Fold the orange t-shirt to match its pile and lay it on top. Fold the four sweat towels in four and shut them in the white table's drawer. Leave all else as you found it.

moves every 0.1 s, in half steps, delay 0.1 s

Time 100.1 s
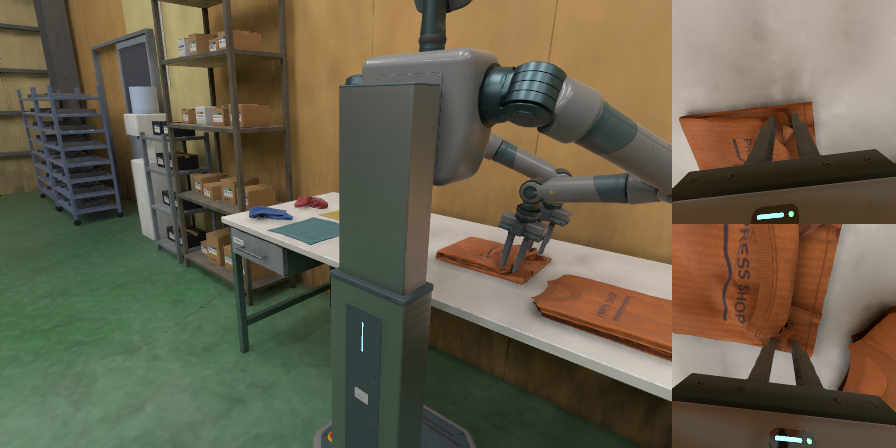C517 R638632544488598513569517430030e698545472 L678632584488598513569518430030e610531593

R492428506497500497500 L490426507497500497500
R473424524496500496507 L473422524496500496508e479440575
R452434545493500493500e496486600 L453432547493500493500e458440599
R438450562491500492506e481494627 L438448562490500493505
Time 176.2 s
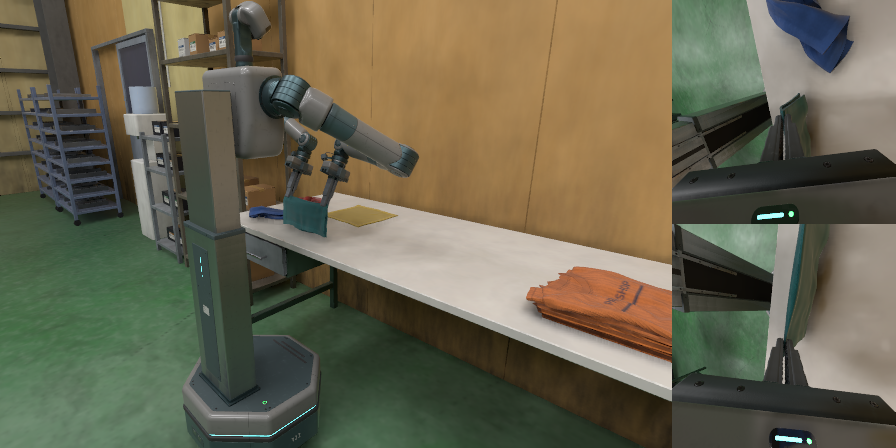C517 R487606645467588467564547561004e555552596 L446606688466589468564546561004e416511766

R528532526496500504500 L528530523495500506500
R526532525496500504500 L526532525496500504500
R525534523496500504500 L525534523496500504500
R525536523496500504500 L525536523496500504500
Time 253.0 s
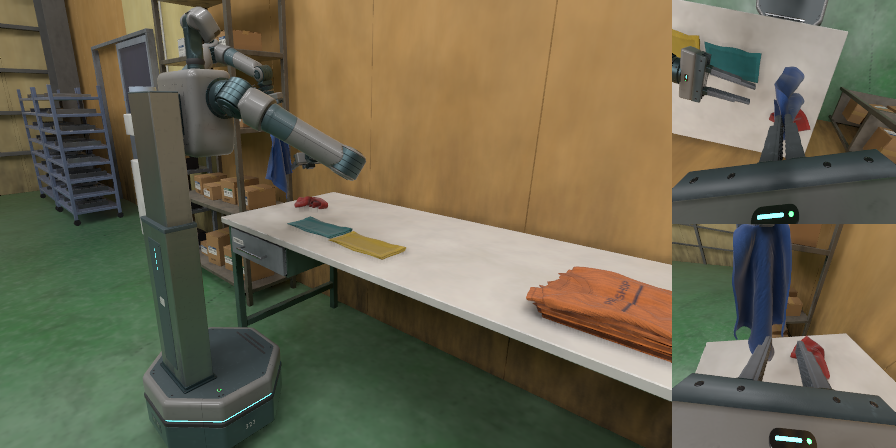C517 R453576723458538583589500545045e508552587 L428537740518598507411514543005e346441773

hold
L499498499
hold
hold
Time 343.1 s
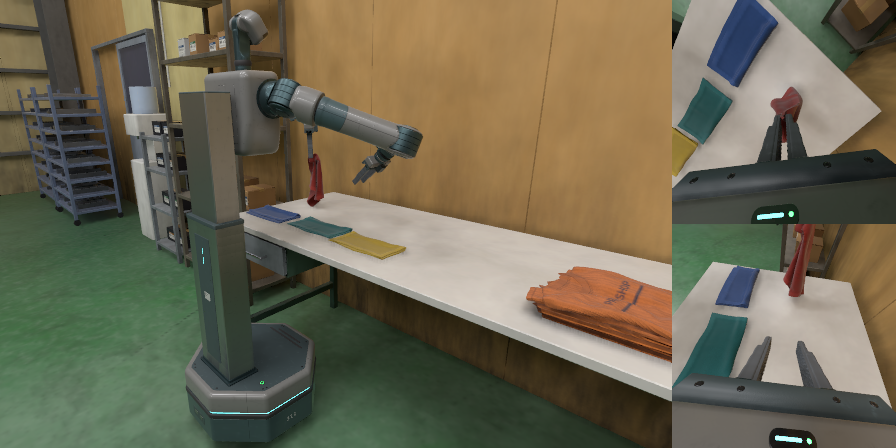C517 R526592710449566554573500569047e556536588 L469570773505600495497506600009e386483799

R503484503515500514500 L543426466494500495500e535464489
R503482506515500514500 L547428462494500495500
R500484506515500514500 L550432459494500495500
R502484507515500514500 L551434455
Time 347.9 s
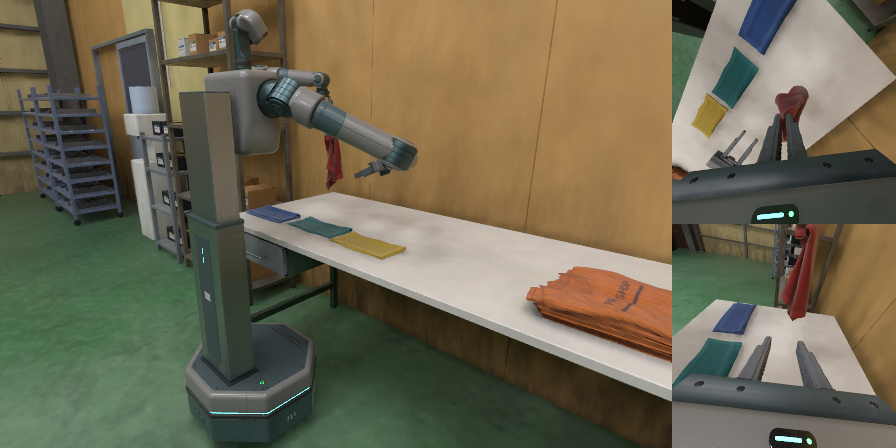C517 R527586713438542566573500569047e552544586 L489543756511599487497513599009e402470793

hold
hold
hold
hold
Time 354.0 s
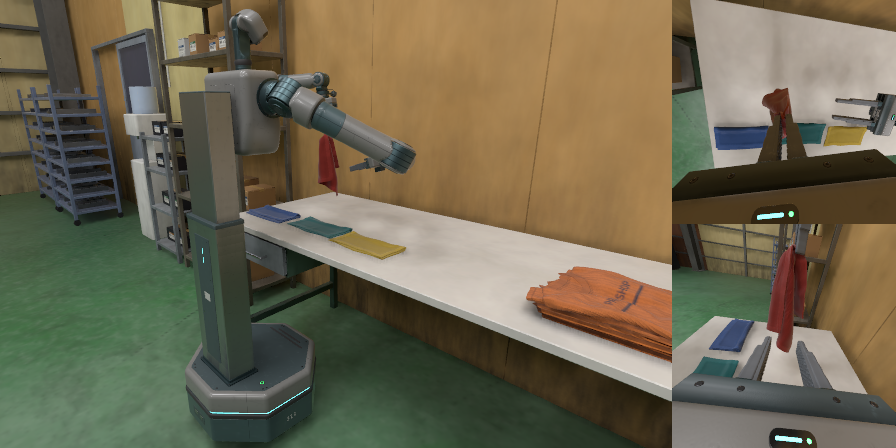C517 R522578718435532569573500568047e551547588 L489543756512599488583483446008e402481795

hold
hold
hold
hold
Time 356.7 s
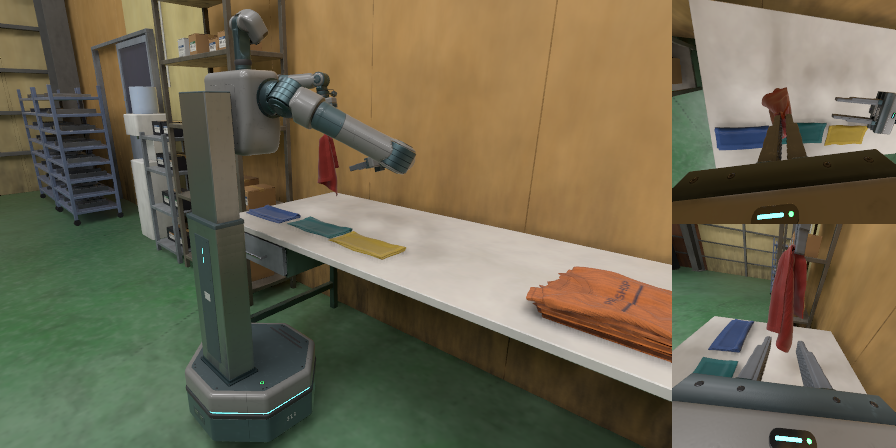C517 R521578719435531569573500568047e551547589 L489543756512599487581483444008e402481795

R486494539 L497498500500524500500
R483494539 L499498499500524500500
R484494540 L497498497500524500500
R484494540 L497498497500522500500
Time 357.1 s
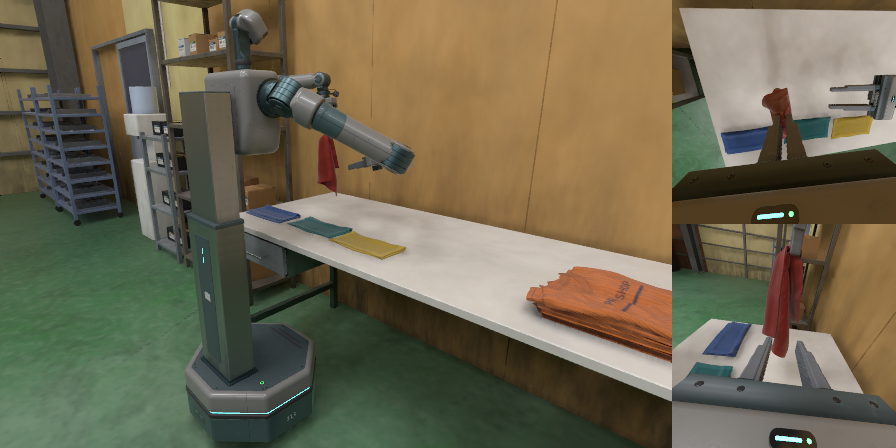C517 R519577726435531569573500569044e551549595 L490543756510599486574483434008e403482795

R484494540 L497498497500524500500
R484494540501500499497 L497498500500524500500
R484494540 L499498499500524500500
R486494539 L499498499500522500500
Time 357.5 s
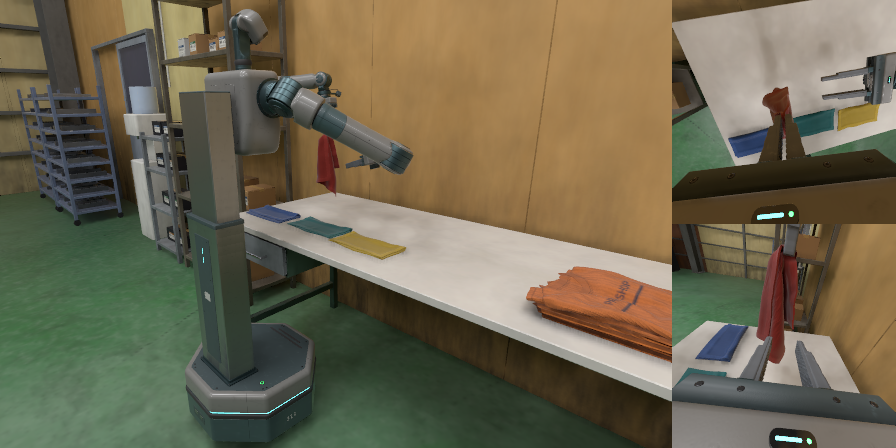C517 R517577733435530569573500569041e551550602 L489543756507599485564483425006e404483795

R485494533 L497498497500520500500
R488494527 L496498499500516500500
R491496516
L497498500500506500500
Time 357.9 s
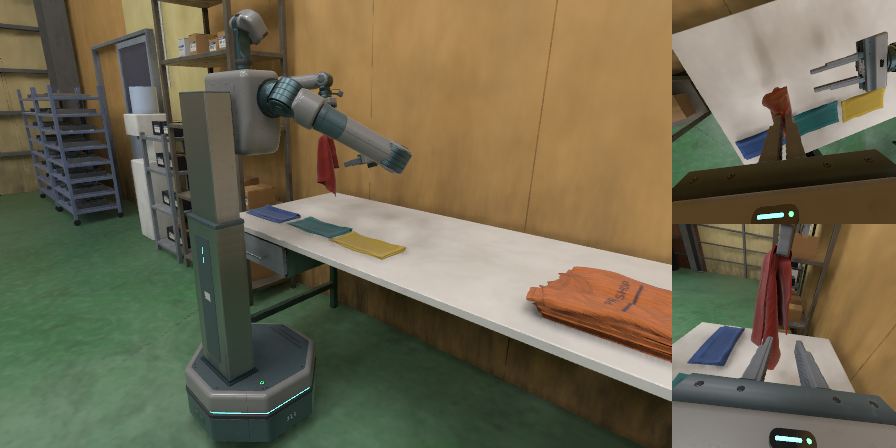C517 R515576739435530569573500569041e551550608 L489543756505599484554483417006e406484795

L499498499
R499498499 Le501496499
hold
hold
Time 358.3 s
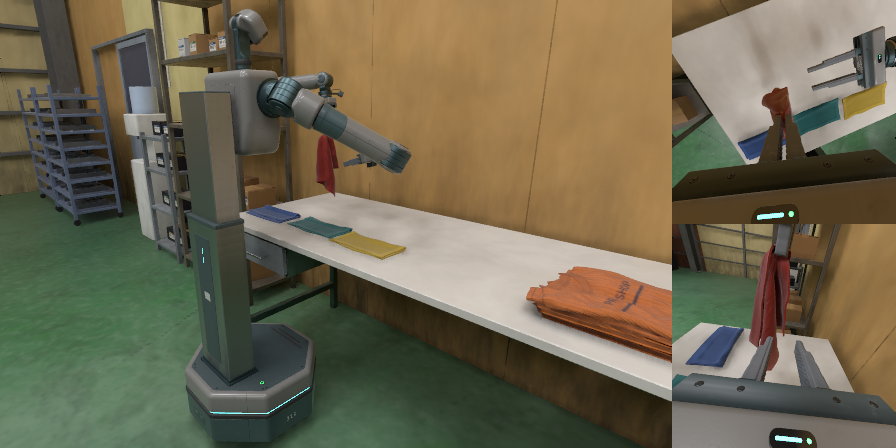C517 R515576740435531569573500569041e551550608 L489543756505599484552483416006e406484795

hold
hold
hold
R492498506500500500493
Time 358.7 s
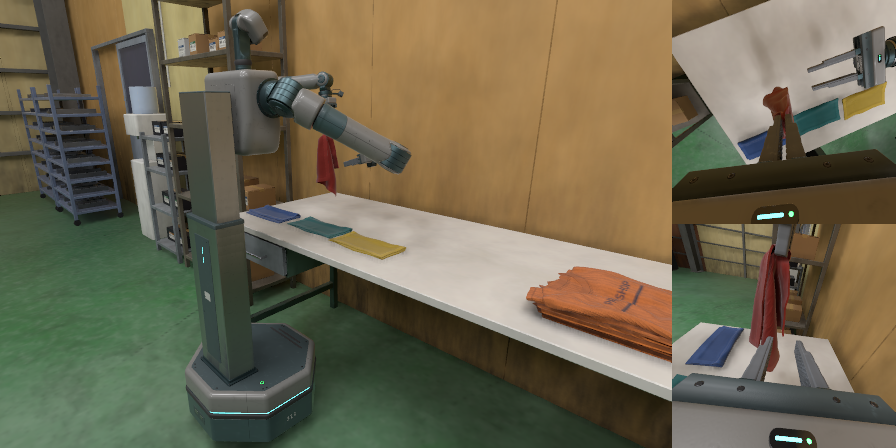C517 R515576740435530569573500569041e551550608 L490543756505599484552483417006e406484795

R483500515500500500485
R477500525
R473502529500500500496
R471502531
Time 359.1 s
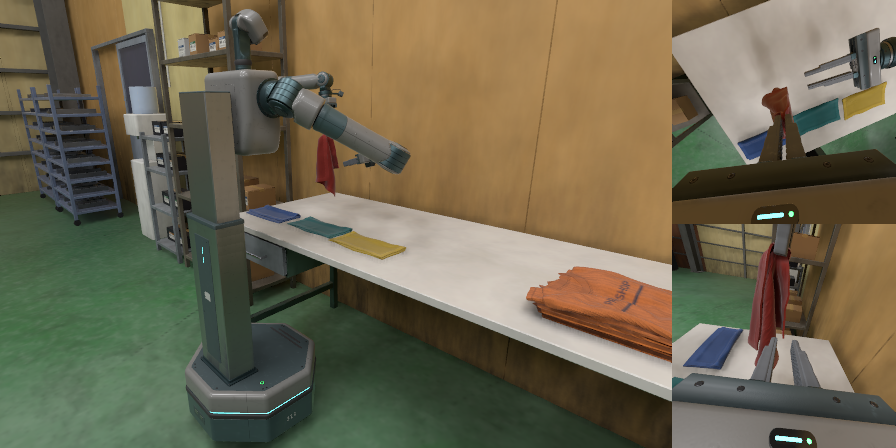C517 R512576743435530569573500569022e550551610 L490543756505599484553484417006e406484795

R468504531
R468506531
R467506529
R467508529e495502537
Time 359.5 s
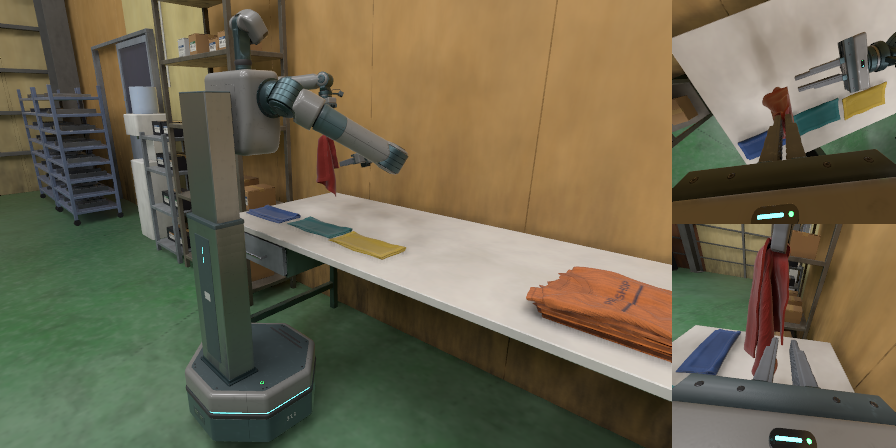C517 R508577748435530569573500569022e549552616 L489543756505599484553483417006e406484795

R468510528e495500537
R470510529e493504537
R471512528e488510536
R475512523e488510530
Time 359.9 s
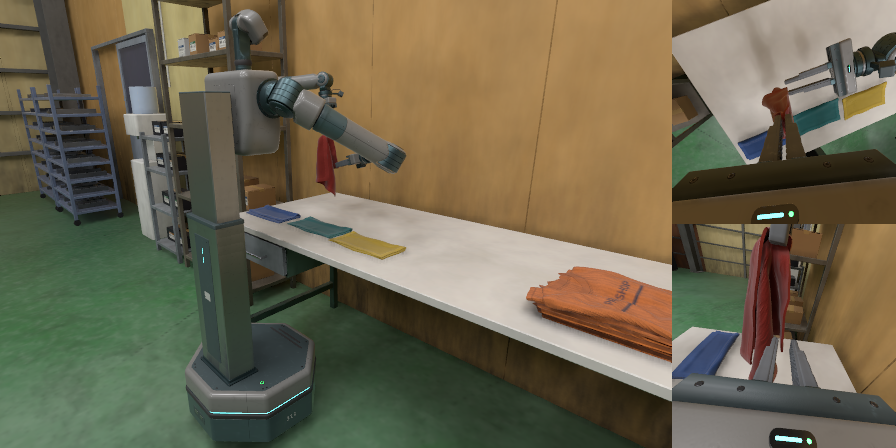C517 R502579754434530569573500569022e549552621 L489543756505599484553483417006e406484795

R479510519e489508526
R485506510e492506517
Re495504511
R497498500
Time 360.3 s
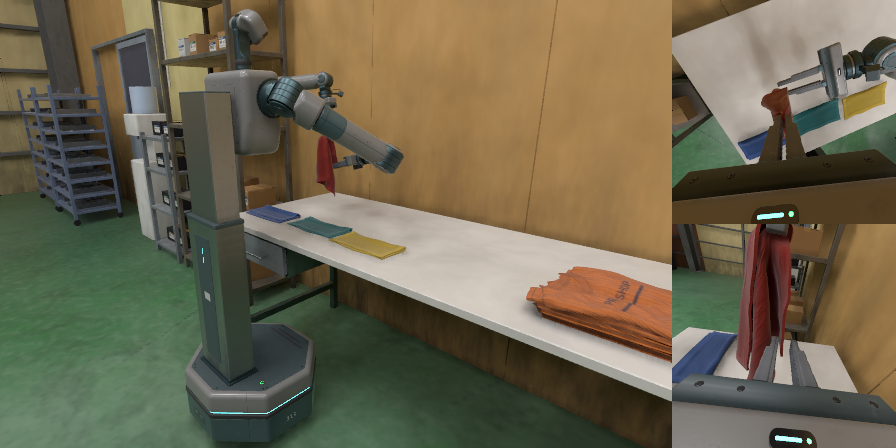C517 R499581757435530569573500569022e547553625 L489543756505599484552483417006e406484795

hold
hold
hold
hold
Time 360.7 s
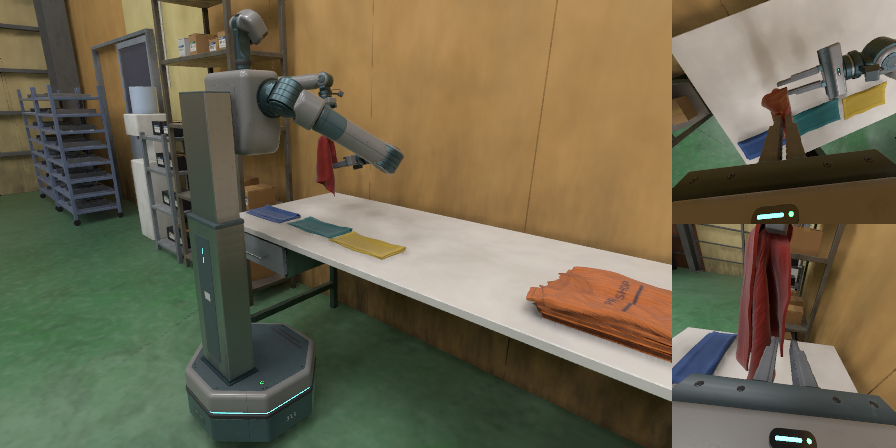C517 R499581757435530569573500569022e547553625 L489543756505599484552483417006e406484795

hold
R500496497
hold
hold
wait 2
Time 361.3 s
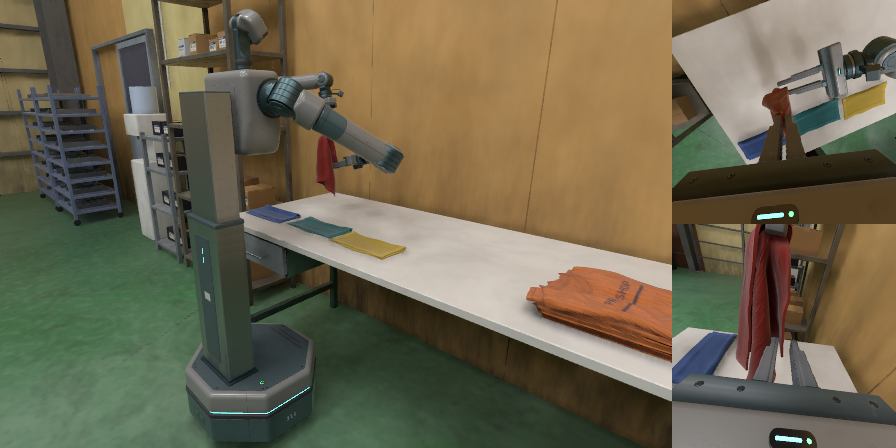C517 R499581757435530569573500569022e547553625 L489543756505599484553483417006e406484795

hold
R499498499499500499478
hold
hold
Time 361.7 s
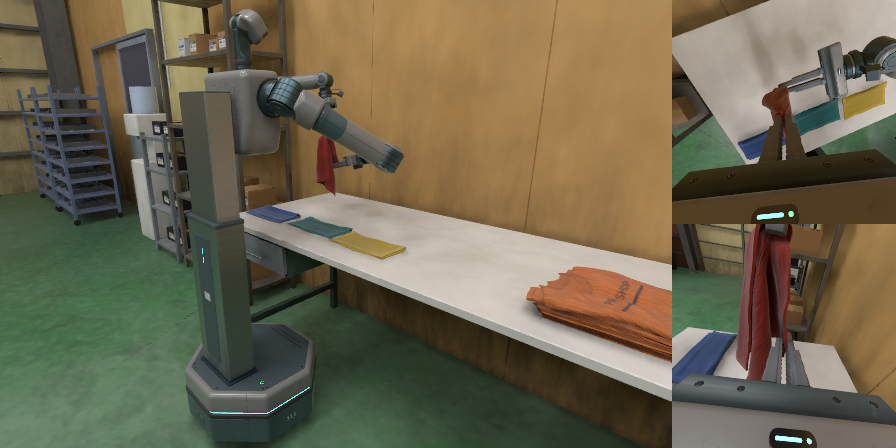C517 R500581757435531569573500569003e547553625 L489543756505599484553483417006e406484795

hold
hold
hold
hold
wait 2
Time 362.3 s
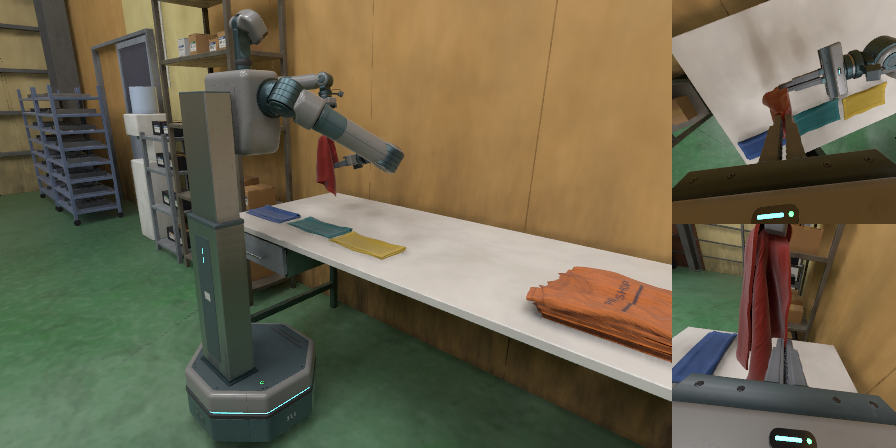C517 R500581757435531569573500569003e547553625 L489543756505599484553483417006e406484795

hold
hold
hold
R501496484494500497500 L496500496494500492500
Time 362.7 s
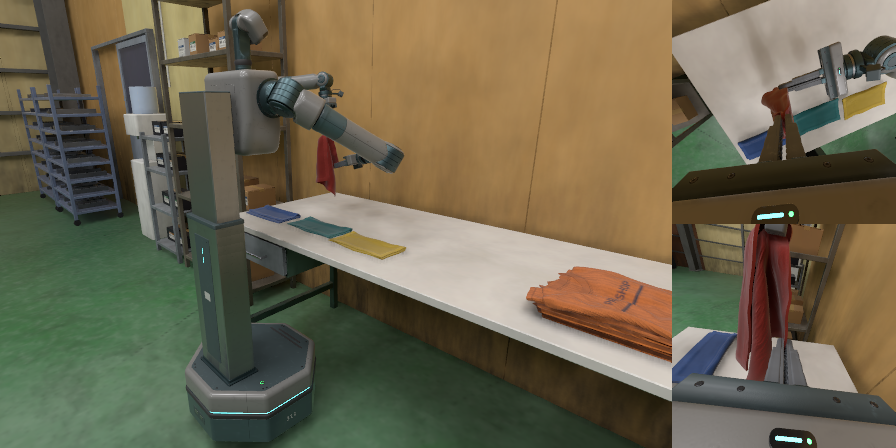C517 R500581757435531569573500569003e547553625 L489543756505599484553483417006e406484795

R506492470490500493500 L493502493488500486500
R511486456483500486500 L487506490481500479500
R514484447478498482500 L487508488478500474500
R515482440474496481500 L485512486475500471500e424546519
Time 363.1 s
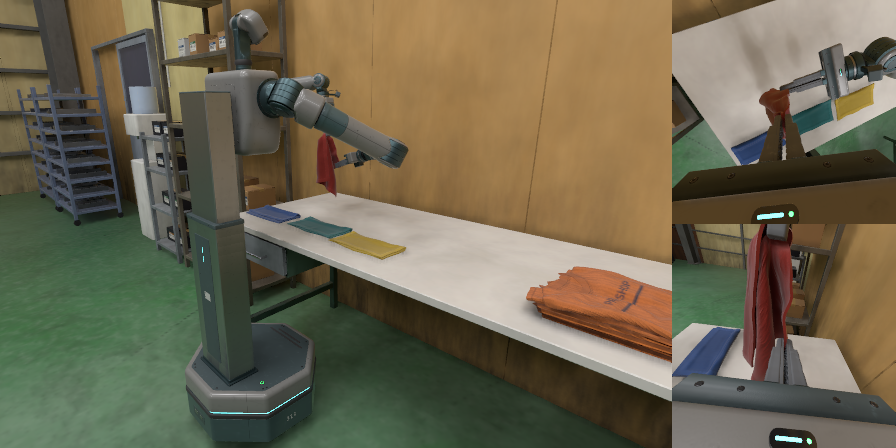C517 R501579751437540566573501568003e553544622 L488544755515596475550471419006e398489797

R516482436473496480500 L485514483475500471500e421548517
R516480433470496480500 L485516483477502472500e424554514
R515480432470496480500 L487518479479502472500e430556511
R515478432468496478500 L488520478482502472500
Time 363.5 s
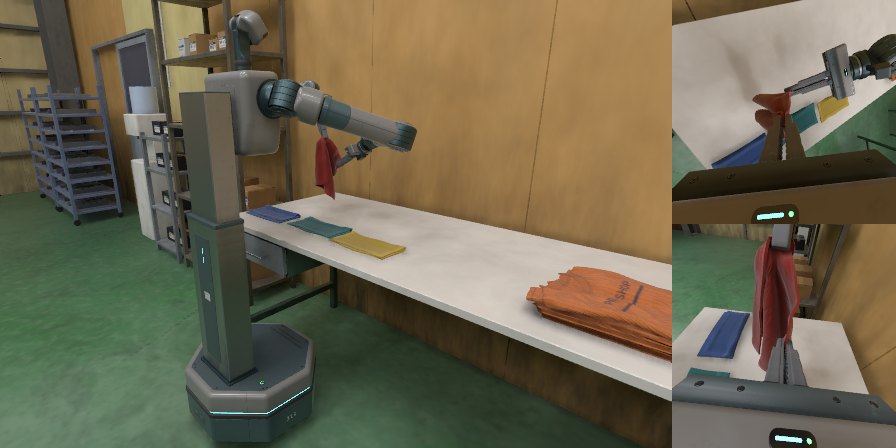C517 R504577742441556558572504569003e558533619 L486547753528589464545454423006e387495800

R514480433468494478500 L489522476484500474500
R512478437468494478500 L489522476484500476500
R510478440468494478500 L491522478484500476500
R505476445468496478500 L491522478482502478500
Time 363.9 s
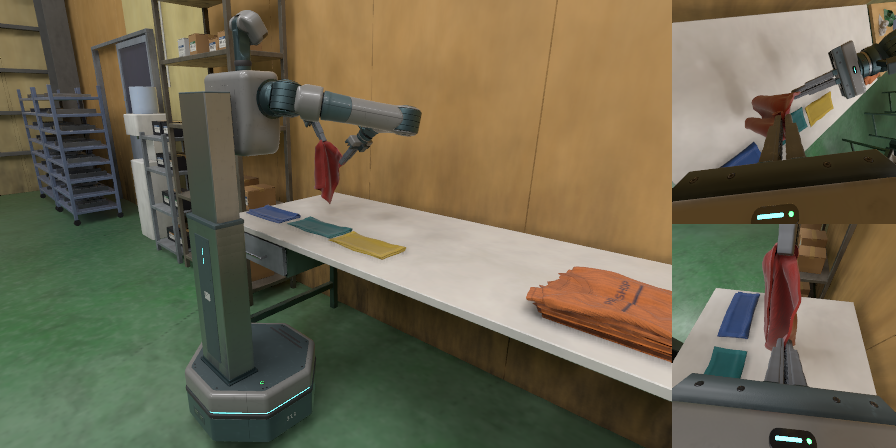C517 R506573731448572545571507570003e561519618 L485551749541580456537441428006e376503800

R504472449468496478500 L491522478484502479500
R500468453468496481500 L491522478482502481500
R503464456468496481500 L491520478482502481500
R500460459467496480500 L491520478482502481500
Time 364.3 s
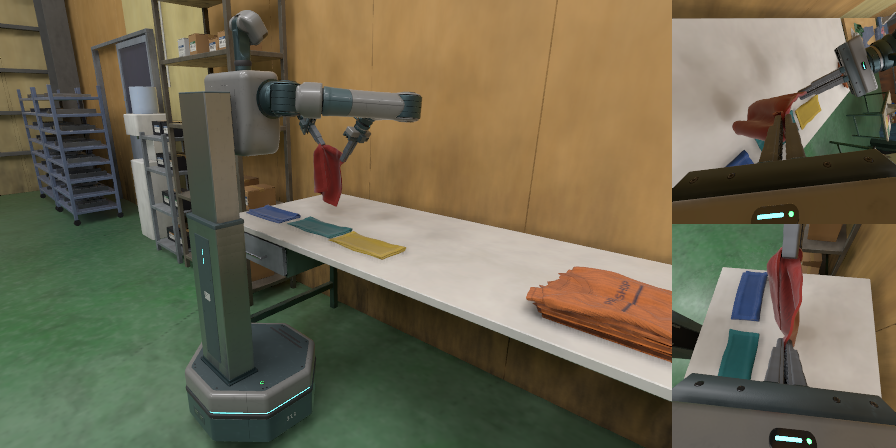C517 R507568722458586528571512570003e563504622 L483555746550568447527429435006e366513799

R497460462467494480500 L492520479484502482500
R495462470473496482500 L492518482487500485500
R495468476477496487500 L495514485488500489500
R497478483486498492500 L497508489493500493490
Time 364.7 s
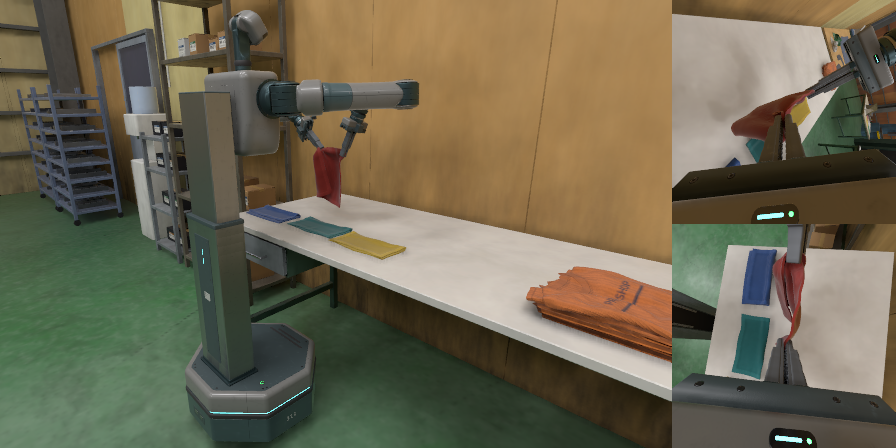C517 R507562717467594512571516569003e561494630 L482559743556559441520422441006e361520798

R498488490 L498502493496500496500
hold
hold
hold
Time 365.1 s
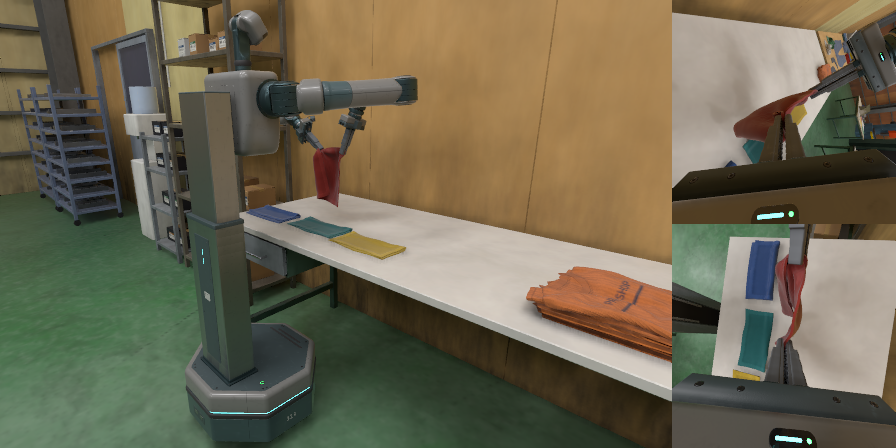C517 R507561716468594509570517569003e561492631 L482559743557557440519421442006e360521797

hold
hold
hold
hold
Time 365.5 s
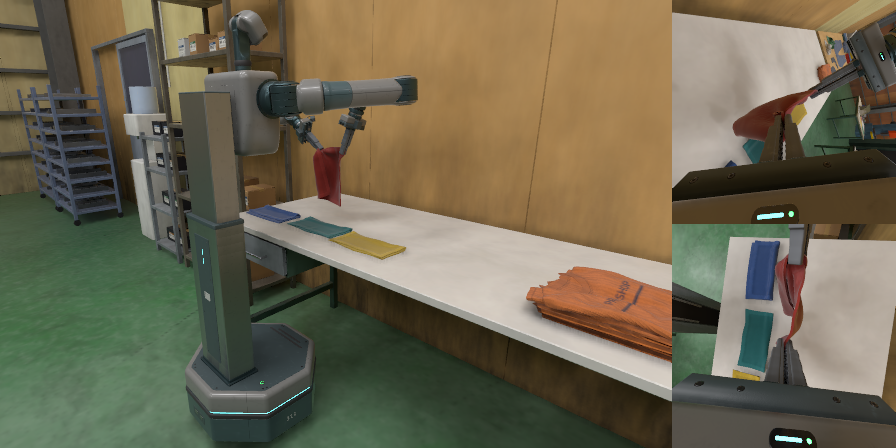C517 R507561716468594509570517569003e561492631 L482559743557557440519421442005e360521797

L501498496
L501498493
R501500496
hold
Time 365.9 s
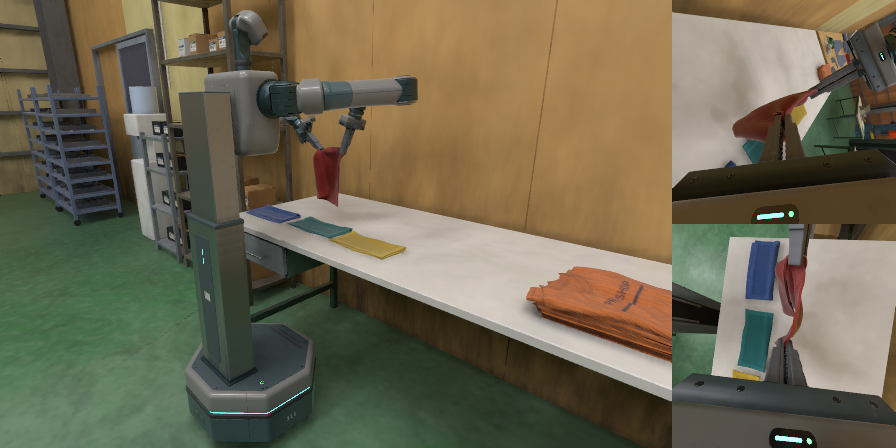C517 R507561716468594509570517569003e561492631 L482559742557557440519421442005e360521797

hold
R498498496 L500498497
hold
hold
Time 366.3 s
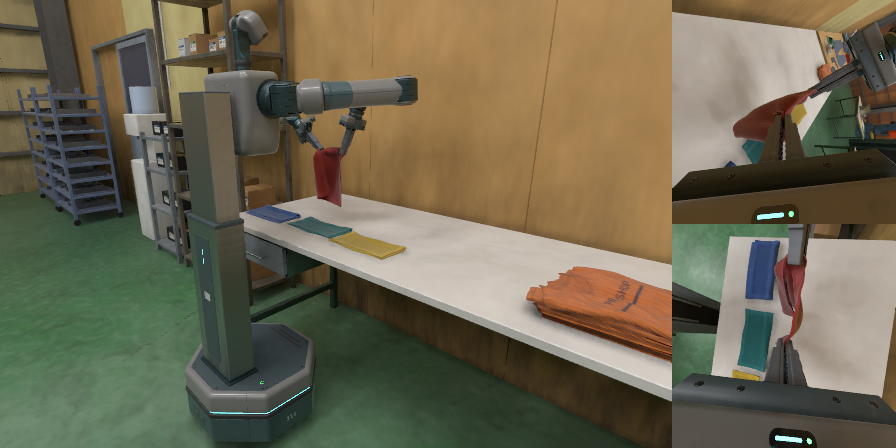C517 R507561715468594509570517569003e561493631 L482559742557557440519421442005e360521797

hold
hold
hold
hold
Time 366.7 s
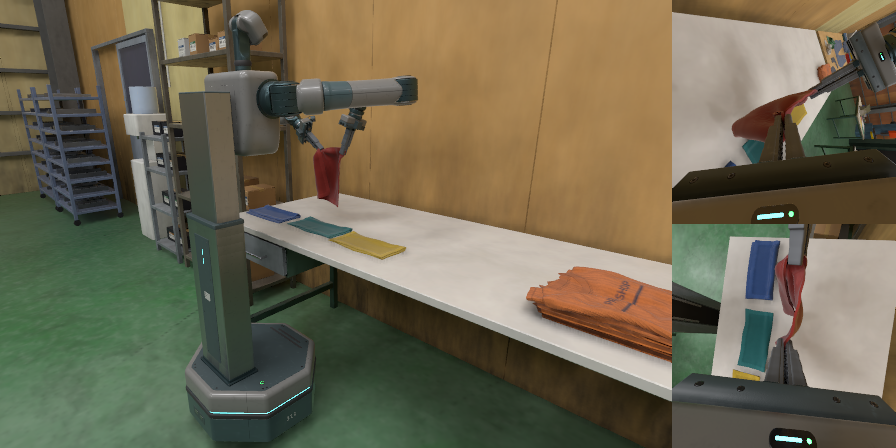C517 R507561715468594509570517569003e561493631 L482559742557557440519421442005e360521797

hold
hold
hold
hold
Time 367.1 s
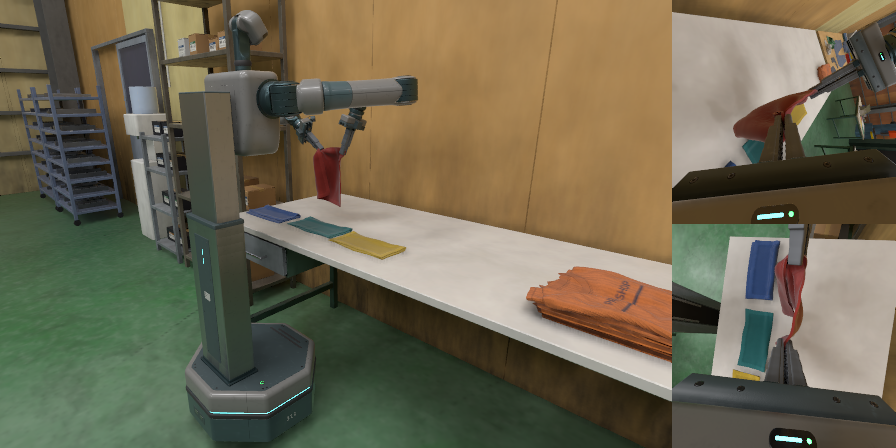C517 R507561715468594509570517569003e561493631 L482559742557557440519421442005e360521797

hold
hold
hold
hold
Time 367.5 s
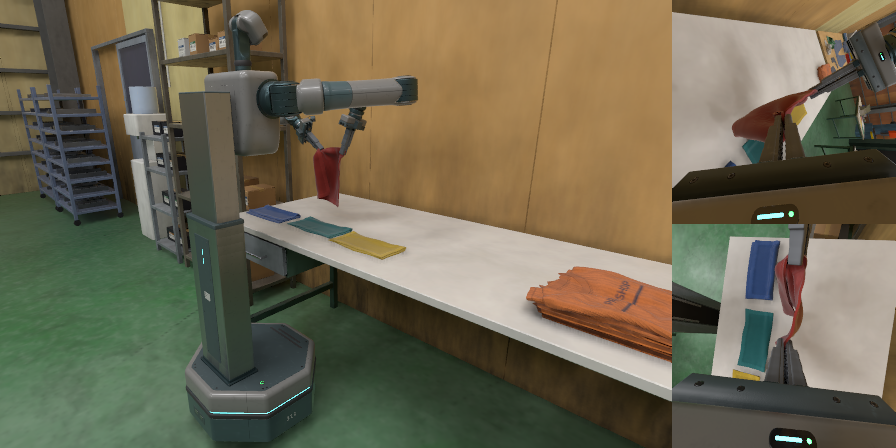C517 R507561715468594509570517569003e561493631 L482559742557557440519421442005e360521797

hold
hold
hold
hold
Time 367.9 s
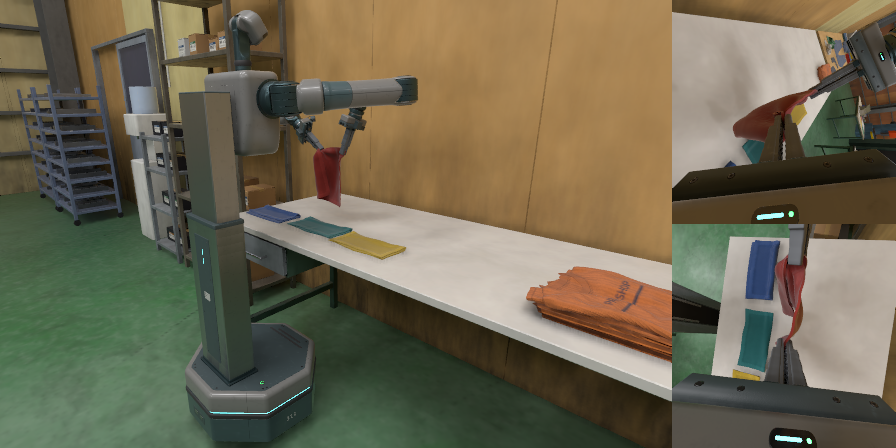C517 R507561715468594509570517569003e561493631 L482559742557557440519421442005e360521797

hold
hold
hold
hold
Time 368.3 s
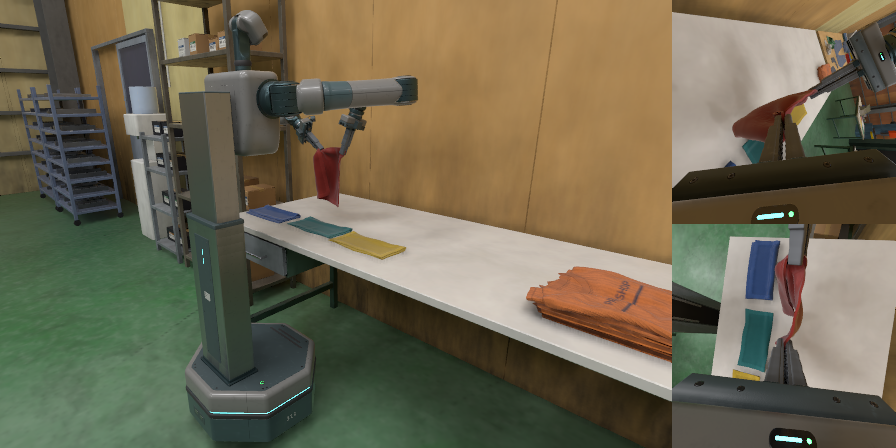C517 R507561715468594509570517569003e561493631 L482559742557557440519421442005e360521797

hold
hold
hold
hold
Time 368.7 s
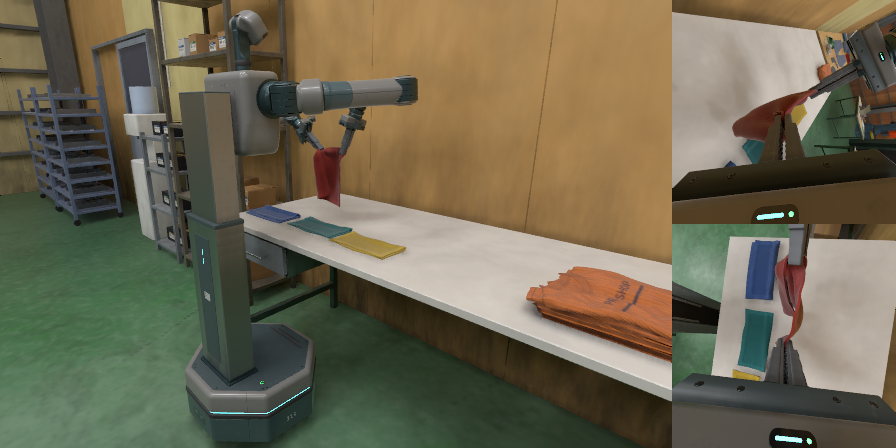C517 R507561715468594509570517569003e561493631 L482559742557557440519421442005e360521797

hold
hold
hold
hold
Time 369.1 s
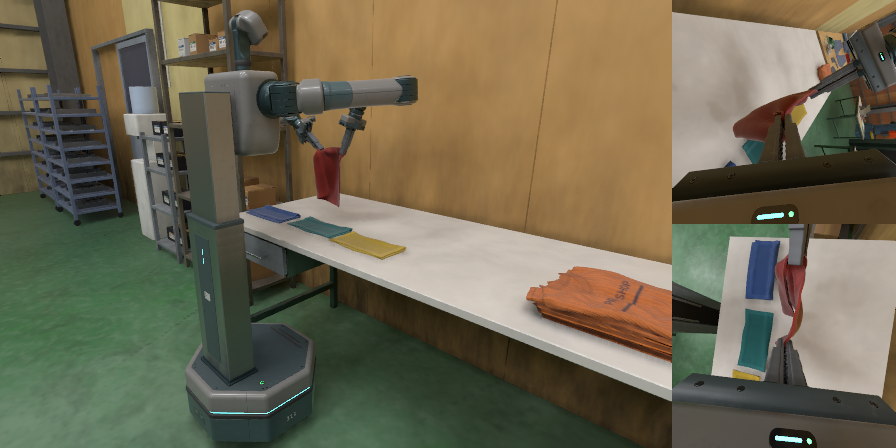C517 R507561715468594509570517569003e561493631 L482559742557557440519421442005e360521797

hold
hold
hold
hold
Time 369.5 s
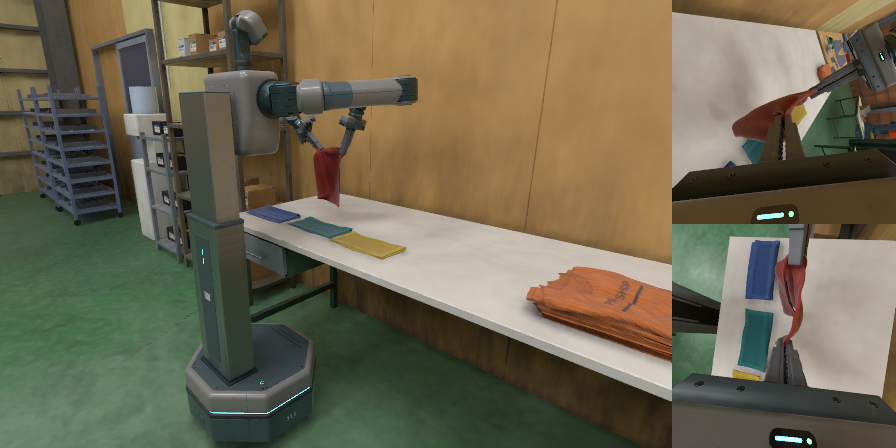C517 R507561715468594509570517569003e561493631 L482559742557557440519421442005e360521797

hold
hold
hold
hold
hold
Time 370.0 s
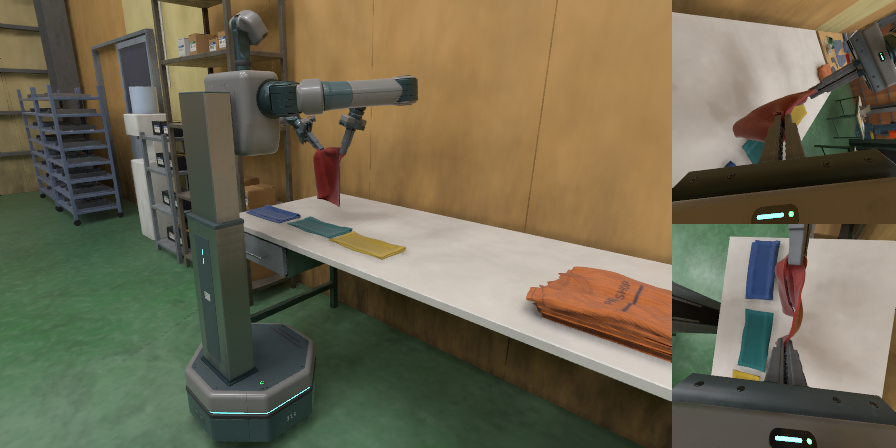C517 R507561715468594509570517569003e561493631 L482559742557557440519421442005e360521797

hold
hold
L499498499500500500509
L497498500
L494498503500500500509
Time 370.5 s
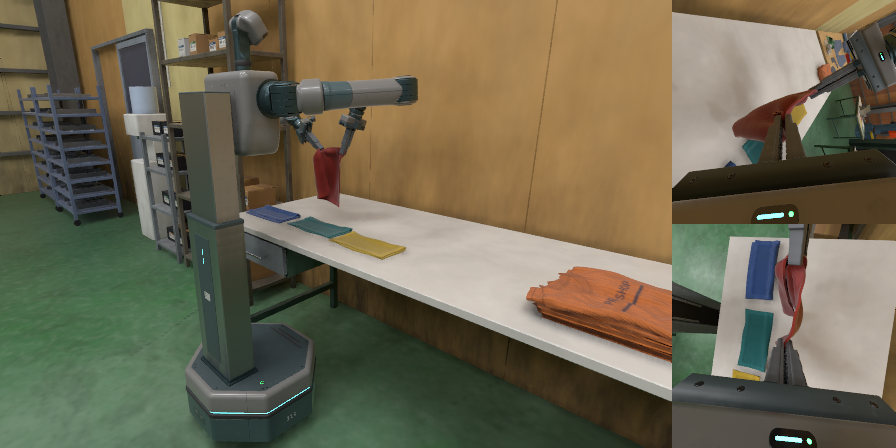C517 R507561715468594509570517569003e561493631 L482559742557557440519421442007e360521797

L490498505
L489498506
L489498506e493496499
L490498507e494494500
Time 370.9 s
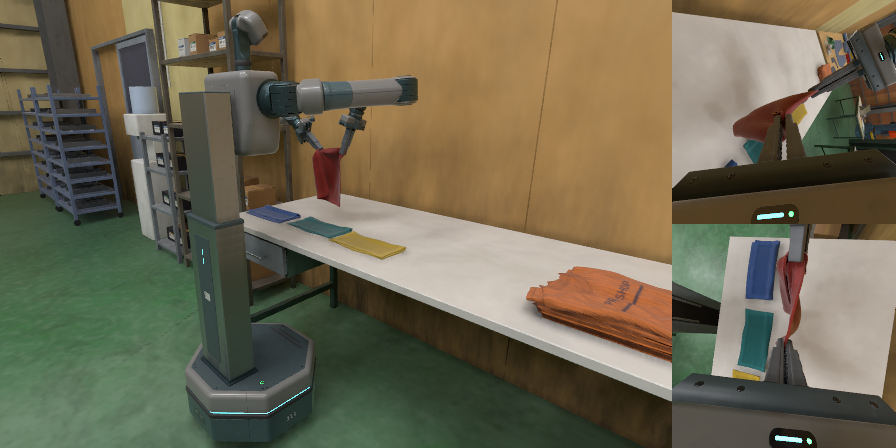C517 R507561715468594509570517569003e561493631 L481559743557557440519421442007e359521797

L490498507
L490498507
L489498509500500500509
L489498509
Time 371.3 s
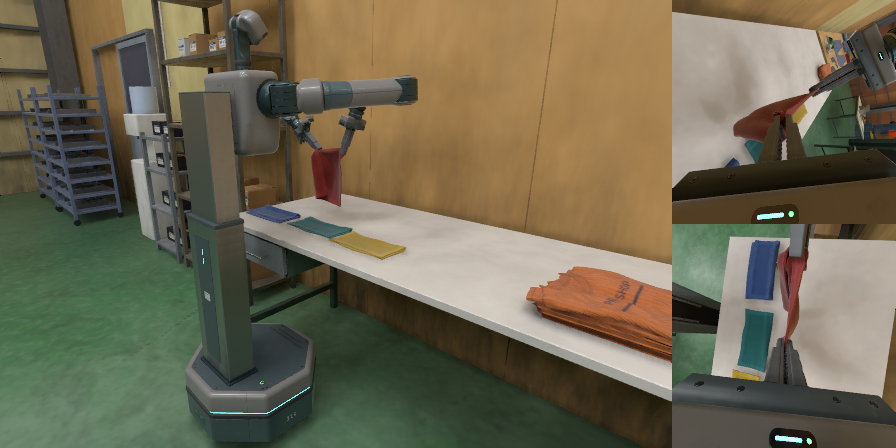C517 R507561716468594509570517569003e561492631 L480559745557557440519421442008e357520797

R500498497 L488498510
L489498509
L489498509
L489498506
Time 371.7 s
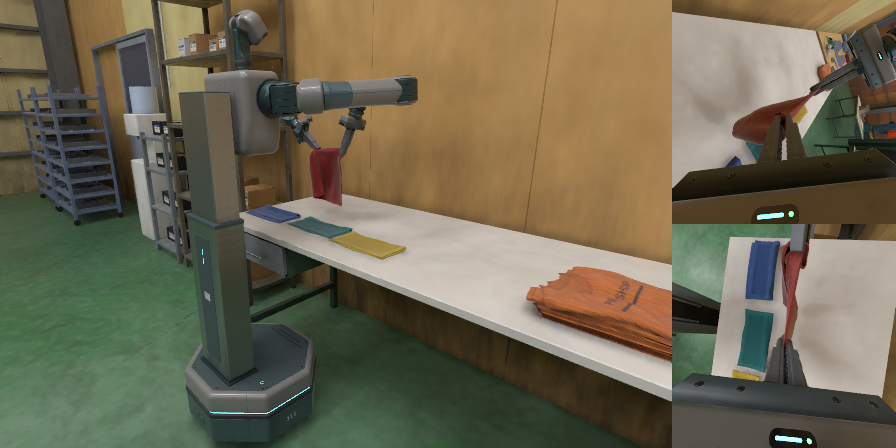C517 R507561716468594509570517569003e561492631 L478559747557557440519420442007e355520797

L489498506
L489498506
L489498509
L490498507
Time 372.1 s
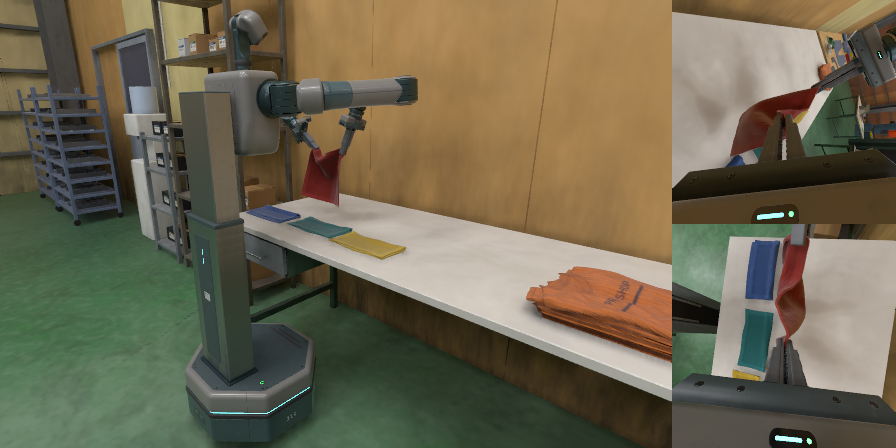C517 R507561716468594509570517569003e561492631 L476559748557557440519421442007e353520796

L492498506
L494498503
hold
hold
